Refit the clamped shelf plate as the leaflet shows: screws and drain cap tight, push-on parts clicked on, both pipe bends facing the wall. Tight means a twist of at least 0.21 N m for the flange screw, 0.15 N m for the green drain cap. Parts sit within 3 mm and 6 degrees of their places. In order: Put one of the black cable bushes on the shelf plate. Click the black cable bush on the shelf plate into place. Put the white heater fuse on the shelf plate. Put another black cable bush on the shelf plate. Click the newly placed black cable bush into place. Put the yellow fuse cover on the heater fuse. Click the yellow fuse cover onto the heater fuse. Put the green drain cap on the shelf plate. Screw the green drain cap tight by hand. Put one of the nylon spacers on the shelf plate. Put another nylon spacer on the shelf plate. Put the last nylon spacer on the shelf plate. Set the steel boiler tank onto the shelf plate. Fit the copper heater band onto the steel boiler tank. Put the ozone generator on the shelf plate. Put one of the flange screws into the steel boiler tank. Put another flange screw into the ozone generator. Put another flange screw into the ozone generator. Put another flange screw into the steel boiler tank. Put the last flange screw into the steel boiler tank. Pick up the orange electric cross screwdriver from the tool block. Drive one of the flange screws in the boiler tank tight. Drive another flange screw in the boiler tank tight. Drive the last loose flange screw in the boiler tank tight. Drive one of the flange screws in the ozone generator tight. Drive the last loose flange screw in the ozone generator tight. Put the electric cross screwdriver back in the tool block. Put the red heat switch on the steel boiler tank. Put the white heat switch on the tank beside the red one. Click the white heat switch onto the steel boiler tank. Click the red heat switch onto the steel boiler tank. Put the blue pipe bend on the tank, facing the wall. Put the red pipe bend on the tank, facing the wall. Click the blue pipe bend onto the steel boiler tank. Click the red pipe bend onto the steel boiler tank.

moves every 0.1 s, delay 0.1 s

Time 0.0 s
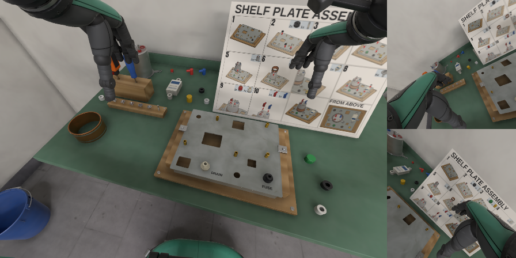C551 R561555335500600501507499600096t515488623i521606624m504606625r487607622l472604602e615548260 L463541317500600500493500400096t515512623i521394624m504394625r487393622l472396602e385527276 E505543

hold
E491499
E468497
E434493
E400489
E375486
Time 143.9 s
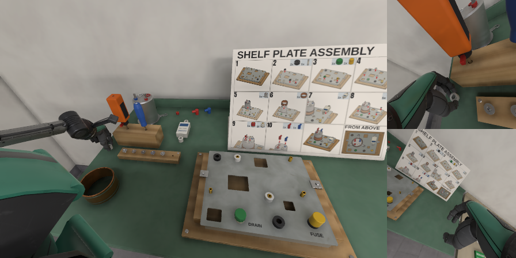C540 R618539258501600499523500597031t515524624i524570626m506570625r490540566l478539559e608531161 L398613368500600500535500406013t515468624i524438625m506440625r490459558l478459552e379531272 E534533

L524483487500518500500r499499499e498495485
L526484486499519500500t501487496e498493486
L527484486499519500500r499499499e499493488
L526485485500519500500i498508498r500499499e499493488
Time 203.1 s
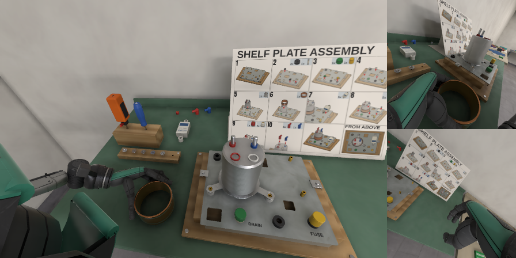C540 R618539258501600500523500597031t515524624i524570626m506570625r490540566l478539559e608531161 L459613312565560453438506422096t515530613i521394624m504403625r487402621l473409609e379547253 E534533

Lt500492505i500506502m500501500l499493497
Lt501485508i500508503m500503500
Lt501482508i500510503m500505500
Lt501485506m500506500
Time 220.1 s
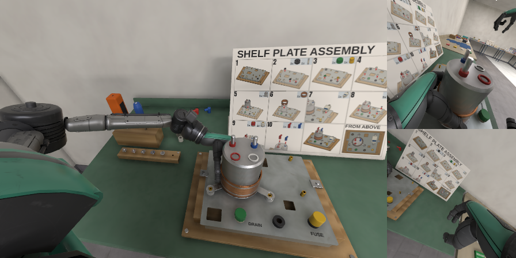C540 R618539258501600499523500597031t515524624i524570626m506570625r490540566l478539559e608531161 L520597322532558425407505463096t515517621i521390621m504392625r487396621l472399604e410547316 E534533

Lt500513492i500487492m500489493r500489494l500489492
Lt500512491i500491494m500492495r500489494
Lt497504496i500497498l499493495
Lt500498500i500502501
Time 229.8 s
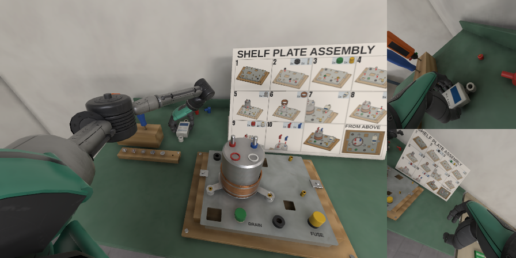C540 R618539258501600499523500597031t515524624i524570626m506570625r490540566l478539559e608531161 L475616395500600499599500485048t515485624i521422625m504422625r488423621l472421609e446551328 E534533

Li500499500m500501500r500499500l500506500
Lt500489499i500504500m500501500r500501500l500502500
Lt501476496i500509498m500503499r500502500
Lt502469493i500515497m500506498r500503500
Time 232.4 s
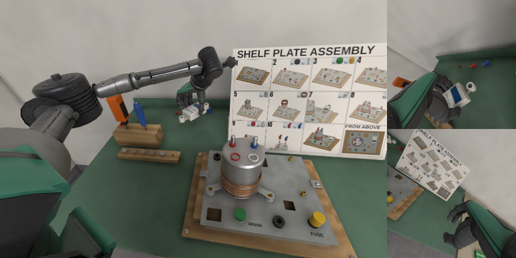C540 R618539258501600499523500597031t515524624i524570626m506570625r490540566l478539559e608531161 L491582381499600500559500420044t516484624i521424625m504424625r488425621l473427609e429538326 E534533

L516484486500518499500
L517487485500518500500
L518490484499519500500
L519492484499519500500
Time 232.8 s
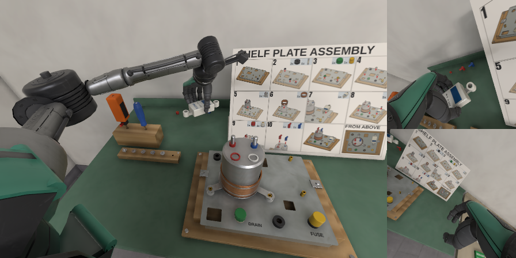C540 R618539258501600499523500597031t515524624i524570626m506570625r490540566l478539559e608531161 L498575375500600500535500406044t516483624i521424625m504424625r488425621l473427609e427536326 E534533

L520494483500518500500
L521496482500519500500e500496500
L522498482500519500500
L522499481500518499500
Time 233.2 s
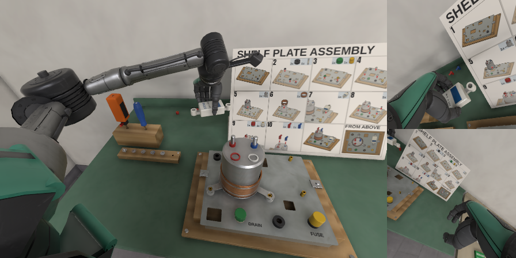C540 R618539258501600499523500597031t515524624i524570626m506570625r490540566l478539559e608531161 L507573368499600500508500400044t516483624i521424625m504424625r488425621l473427609e427535325 E534533

L522500481500518499500t499471492
L522499481500519500500
L522499481500519500500
L522499481500519500500
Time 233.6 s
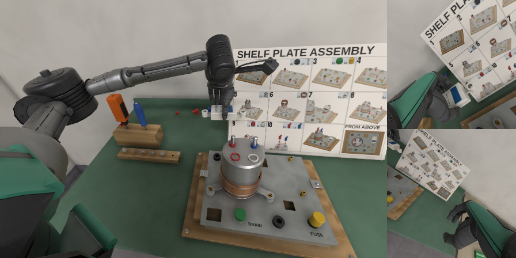C540 R618539258501600499523500597031t515524624i524570626m506570625r490540566l478539559e608531161 L517573360499600500481500402044t515484624i521425625m504424625r488425621l473427609e428535326 E534533

L522500481499519500500
L522500481499518500500e506498502
L522500481500518499500
L522499481500519499500
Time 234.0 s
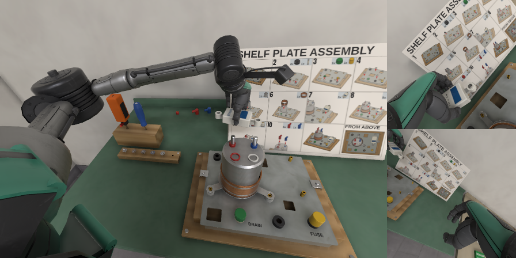C540 R618539258501600499523500597031t515524624i524570626m506570625r490540566l478539559e608531161 L526573352499600500454499411044t515484624i521425625m504424625r488425621l473427609e431535327 E534533

L521501482500519500500
L521503482500518500500
L521505483500518500500
L521506482500519499500
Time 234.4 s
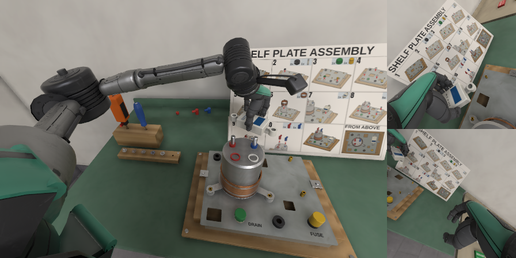C540 R618539258501600499523500597031t515524624i524570626m506570625r490540566l478539559e608531161 L536574345499600500432500427044t515484624i521425625m504424625r488425621l473427609e435536328 E534533

L520507483500519499500
L519510483500519500500
L519512484500518500500e511503502
L519514484499518499500
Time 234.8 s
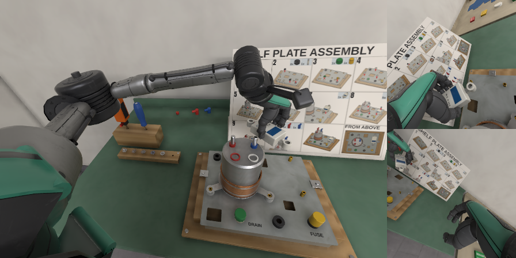C540 R618539258501600499524500597031t515524624i524570626m506570625r490540566l478539559e608531161 L545577338499600501414500449044t515484624i521425625m504424625r488425621l473427609e440539329 E534533

L518515485500518499500
L517516485500519500500
L517517485500519500500
L518517485500519500500
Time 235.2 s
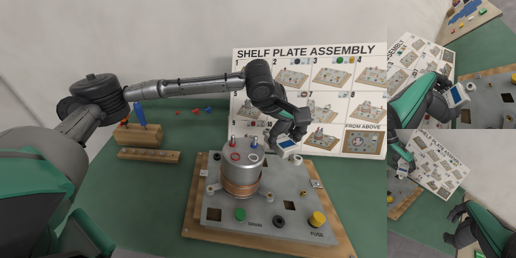C540 R618539258501600499524500597031t515524624i524570626m506570625r490540566l478539559e608531161 L552583331500600500404500474044t515484624i521425625m504424625r488425621l473427609e445541329 E534533

L518517485500518500500
L517517485500518500500
L515516486500517500500
L513514489500514499500
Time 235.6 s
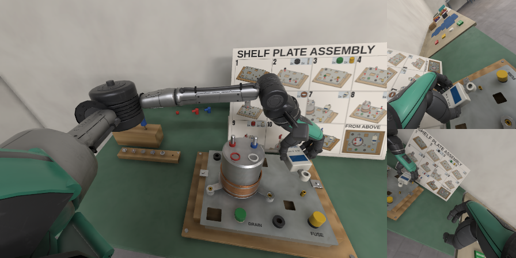C540 R618539258501600499523500597031t515524624i524570626m506570625r490540566l478539559e608531161 L560591325500600500400500501044t515484624i521425625m504424625r488425621l473427609e453545329 E534533

L508513493500509499500
L503513496
L501508499
Lt501470493l499501500
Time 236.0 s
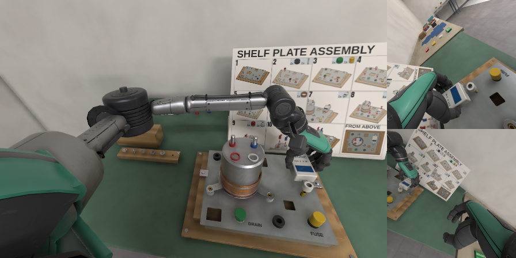C540 R618539258501600499523500597031t515524624i524570626m506570625r490540566l478539559e608531161 L564597322500600500401500515044t515484624i521425625m504424625r488425621l473427609e457549328 E534533

hold
hold
L500501500499501500500
L500502500498504500500
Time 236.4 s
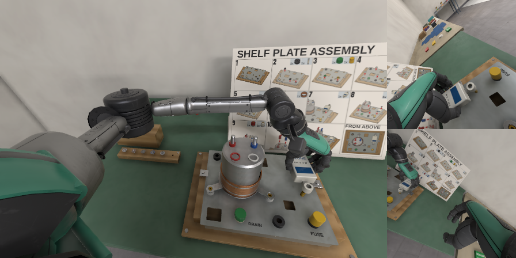C540 R618539258501600499523500597031t515524624i524570626m506570625r490540566l478539559e608531161 L564598322500600500401500515044t515484624i521425625m504424625r488425621l472427609e457549328 E534533

L500504500498505500500e501500500
L500504501
L500504500
L499504500
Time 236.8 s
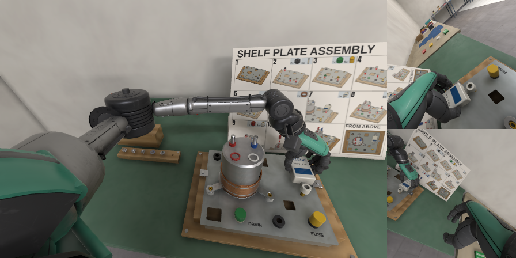C540 R618539258501600499524500597031t515524624i524570626m506570625r490540566l478539559e608531161 L564599322500600498402501520044t515484624i521425625m504424625r488425621l472427609e458549328 E534533

L499505500l501502500
L499506500
L500499500500500500500
hold
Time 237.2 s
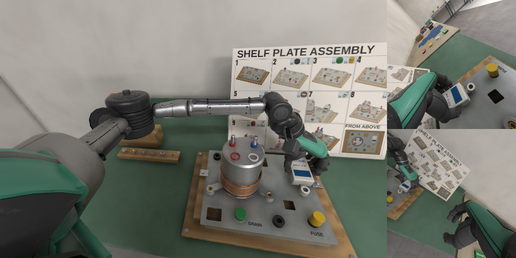C540 R618539258501600500523500597031t515524624i524570626m506570625r490540566l478539559e608531162 L564601322501600499402501520044t515484624i521425625m504425625r488425621l473426609e458550328 E534533

hold
hold
hold
hold
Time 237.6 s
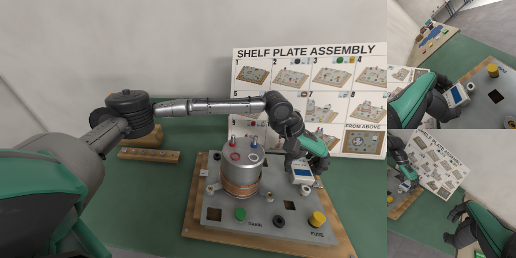C540 R618539258501600499523500597031t515524624i524570626m506570625r490540566l478539559e608531161 L564600322501600499402501520044t516484624i521425625m504425625r488425621l473427609e458550328 E534533

L500500500
L500501500
L499501501
hold
hold
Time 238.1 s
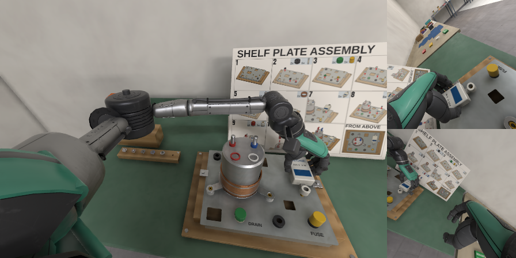C540 R618539258501600500523500597031t515524624i524570626m506570625r490540566l478539559e608531161 L564600322501600499402501520044t516484624i521425625m504425625r488425621l473427609e458550328 E534533

L499499500
L499499499
L500499498
hold
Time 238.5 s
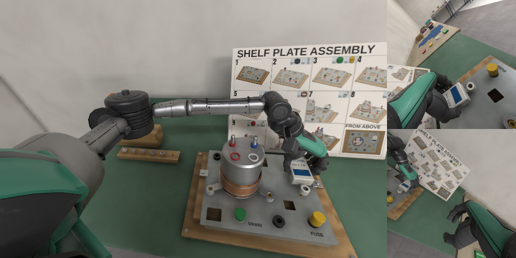C540 R618539258501600499523500597031t515524624i524570626m506570625r490540566l478539559e608531161 L564600322501600498402501520044t516484624i521425625m504425625r488425621l473427609e457550328 E534533

L501499498
L501500499
L501500500
L501499501500501500500
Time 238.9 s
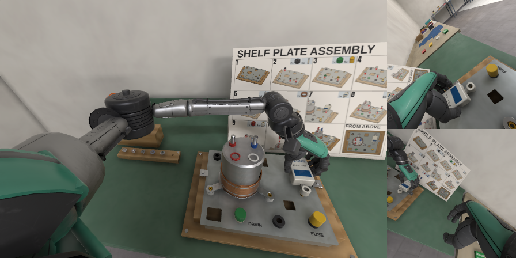C540 R618539258501600499523500597031t515524624i524570626m506570625r490540566l478539559e608531161 L564600321501600498402501520044t516484624i521425625m504425625r488425621l473427609e458550328 E534533

hold
L500499501500500500500
L499500501500499500500
hold
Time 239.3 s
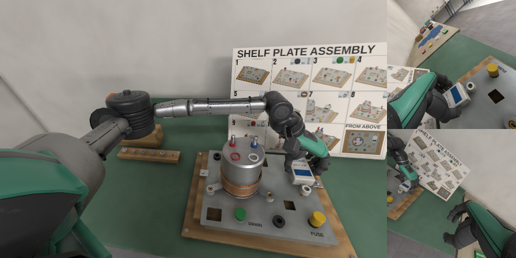C540 R618539258501600499523500597031t515524624i524570626m506570625r490540566l478539559e608531161 L564600322500600498402501520044t516484624i521425625m504425625r488425621l473427609e458550328 E534533

L499500499
Lt499470492i500516497r500503500l500501500
hold
L500499500
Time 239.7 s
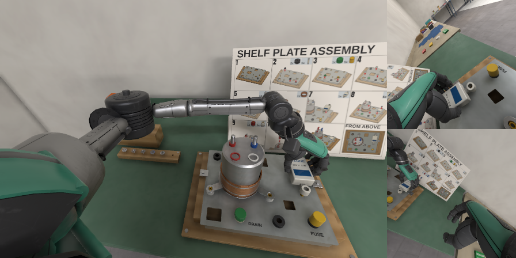C540 R618539258501600499523500597031t515524624i524570626m506570625r490540566l478539559e608531161 L564600322500600498402501520044t516484624i521425625m504425625r488425621l473427609e458550328 E534533

hold
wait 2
L500501500
L500503500
L500505500
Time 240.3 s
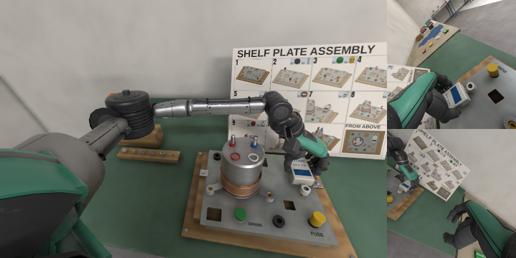C540 R618539258501600499523500597031t515524624i524570626m506570625r490540566l478539559e608531161 L564601322500600498402501520044t515484624i521425625m504425625r488425622l473427609e458550328 E534533

L500505500
L500505499
L500505499
L500504500
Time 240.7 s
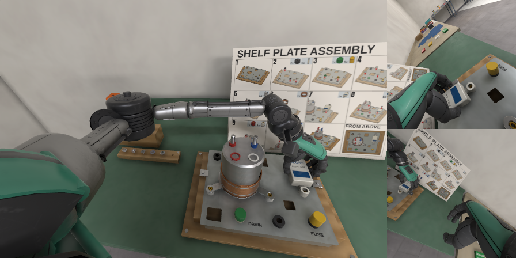C540 R618539258501600499523500597031t515524624i524570626m506570625r490540566l478539559e608531161 L564603322500600498402501520044t515484624i521425625m504425625r488425622l473427609e458551327 E534533

L500502500
hold
hold
Lt499485498i500508499m500504500r500502500l500501500
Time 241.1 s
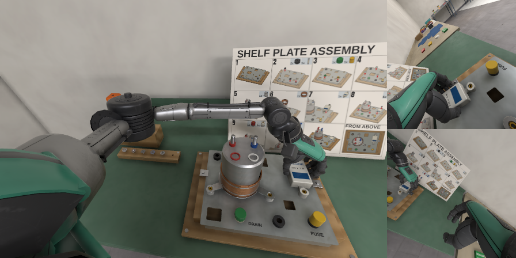C540 R618539258501600500523500597031t515524624i524570626m506570625r490540566l478539559e608531162 L564604322500600498402501520044t515484624i521425625m504425625r488425622l473427609e458552327 E534533

Lt501500500i500500501m500501500r500501500l500501500
Lt500501500i500499500m500499500r500499500l500499500
Lt500501500i500499500m500498500r500498500l500498500
Lt499501500i500498500m500497500r500497500l500497500
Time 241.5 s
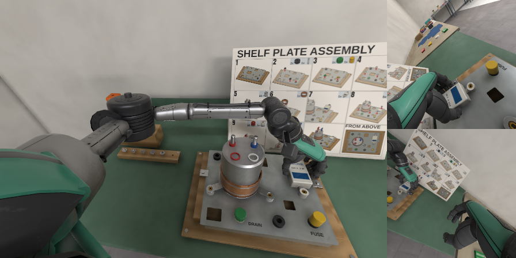C540 R618539258501600499523500597031t515524624i524570626m506570625r490540566l478539559e608531161 L564604322500600498402501520048t516486624i521423626m504423625r488424622l473426609e458552327 E534533

Lt500502500i500497500m500497500r500497500l500496500
Lt500508500i500492500m500492500r500492500l500488500
Lt500506500m500494500l500491500
Lt499503500r500495500
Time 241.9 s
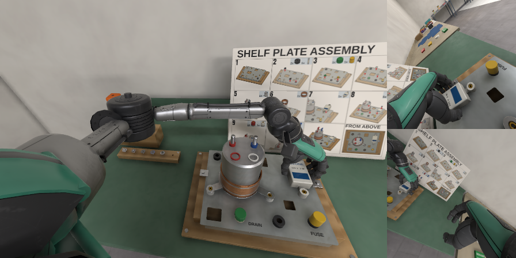C540 R618539258501600499523500597031t515524624i524570626m506570625r490540566l478539559e608531161 L564604322500600498402501520059t516491625i522417626m504417626r488418622l473417610e458552327 E534533

Ll500497500
L499495500
L499487500
L500479500
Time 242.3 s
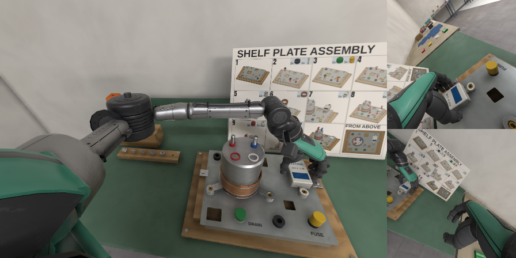C540 R618539258501600499523500597031t515524624i524570626m506570625r490540566l478539559e608531161 L564603322500600498402501520062t515492625i522414626m504415625r488415622l473412609e458552327 E534533

L500475500
L500477500500501500500
L500482500
L500490499
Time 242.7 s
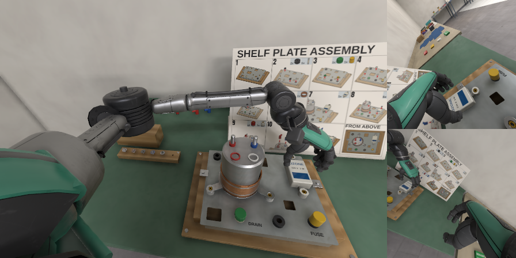C540 R618539258501600500523500597031t515524624i524570626m506570625r490540566l478539559e608531162 L564593322501600498402501520062t515492625i522414626m504415625r488415622l473412609e458548328 E534533

L500495500
hold
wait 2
Li499499500
Lt500504500i498494500m500512496r500506499l500501500
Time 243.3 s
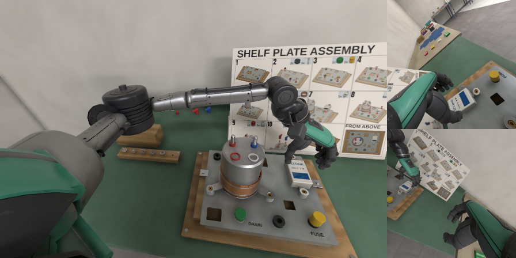C540 R618539258501600499523500597031t515524624i524570626m506570625r490540566l478539559e608531161 L564591322501600498402501521062t515492625i522414626m504415625r488415622l473412609e458547328 E534533

Lt500512500i496487500m501531481r501528488l502519500
Lt500517499i495483498m502537462r501540469l506543486
Lt501515498i496487497m502526460r502533454l506546462
Lm501510474r501516459l503525453
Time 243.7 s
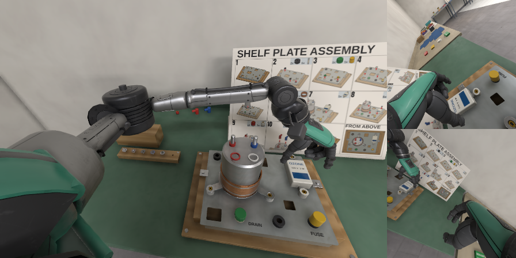C540 R618539258501600499523500597031t515524624i524570626m506570625r490540566l478539559e608531161 L564591322501600498402501521066t515507624i517398625m505452596r489451599l477447602e458547328 E534533

Lr500504478l501506470
Lt500501500m500501494r501501493l499497489
Lm500500495r501500498l500499497
Lr501500498l500499497
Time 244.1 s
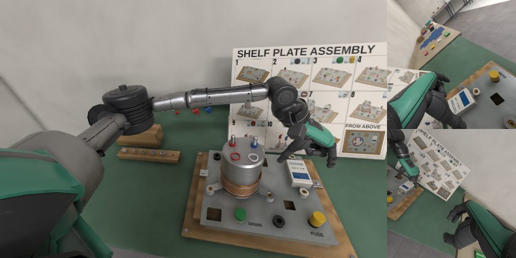C540 R618539258501600499523500597031t515524624i524570626m506570625r490540566l478539559e608531161 L564591322501600498402501521072t515512623i515394623m506457576r490460568l478461563e458547328 E534533

Ll501500497
hold
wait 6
L492500508500497500500t500499500i500506502e491496501
L483500516500495500500t500493501i500514502e481495502
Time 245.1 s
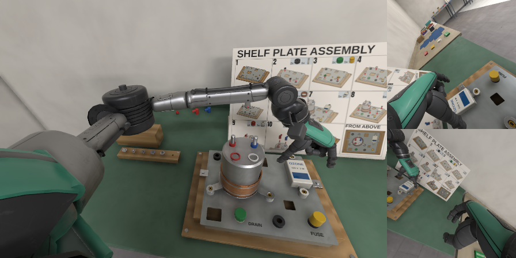C540 R618539258501600499523500597031t515524624i524570626m506570625r490540566l478539559e608531161 L564591322501600498402501521071t515512623i515394623m506457574r490460566l479461559e458547328 E534533

L473500525500493500500t500488501i500518497
L466501530500491500500t500487500i500513494
L461501532500489500500t500488495i500510486
L457502530500489500500t500488488i501511486
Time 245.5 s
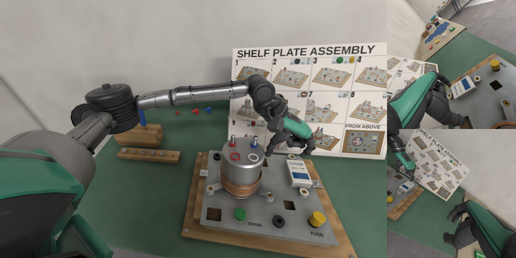C540 R618539258501600499523500597031t515524624i524570626m506570625r490540566l478539559e608531161 L554592331501600499401501511050t516500624i515414622m506457574r490460566l479461559e447546329 E534533

L453504525500489500500t500488484i501510490
L450506519500488501500t500490487i501510496e454494489
L449507514500488501500t501489493i501506499e454492486
L449507512500489501500t501492498i500502500e454492482
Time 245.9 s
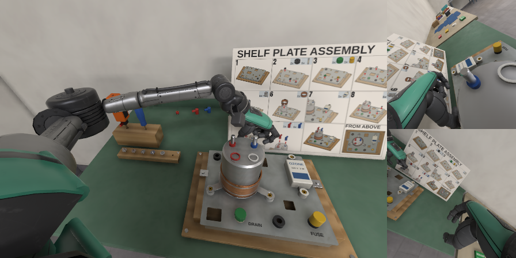C540 R618539258501600500523500597031t515524624i524570626m506570625r490540566l478539559e608531161 L534593342501600499400501494027t516484609i517427608m506457574r490460566l479461559e428545325 E534533

L448508510500490500500t500497499i501505499m500500499
L448508510500489500500t500502500i500502500m501500500
L448509510500489501500t500499500
L448508510500489501500i500501500m500500501
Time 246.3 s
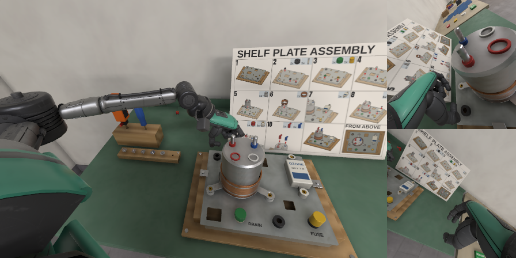C540 R618539258501600500523500597031t515524624i524570626m506570625r490540566l478539559e608531161 L512597346502600500403501477018t516478606i517432607m506457574r490460566l479461559e409542316 E534533

L448508510500489501500t501493498i501506498m500500499r500500499l500500499
L448509510500489501500t501498500i500499500m499500500r499500500l500500501
L448509510500489500500r500500501l500500501
L448508509500489500500t500501501m500500501r500500501
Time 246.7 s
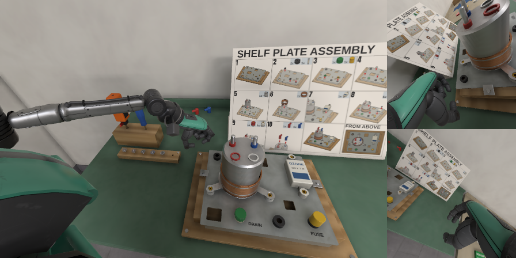C540 R618539258501600500523500597031t515524624i524570626m506570625r490540566l478539559e608531161 L490600350501600500408501462013t517474606i518435606m506457573r490460565l479461559e395537303 E534533

L448508509499489501500
L449508510500490501500l500500499e484491472
L454509509500491501500
L463509508500492500500
